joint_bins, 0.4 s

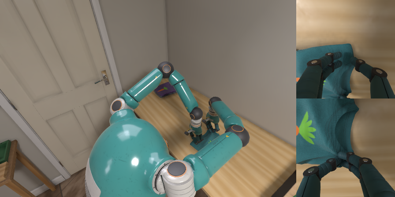R joints 109 27 -83 64 92 -80 -27, 575 12 807, 0 0 -100, 5 100 0, 0, tips 0 -17 143, 12 -8 142, -12 -4 144. L joints 143 30 -128 108 -67 39 171, 430 15 806, 4 0 -100, 7 100 0, 18, tips 0 19 145, 12 -17 147, -12 -16 147. Torso joints 405. Base. Camera -89 -435 1654, 36 72 -59, 84 -52 -12

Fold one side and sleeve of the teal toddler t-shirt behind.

128 128 128 128 128 128 128 0 128 128 128 128 128 128 128 128 128 128 125 128 128 127 127 131 77 128 128 128 128 128 128 128 127 128 128 128 128 128
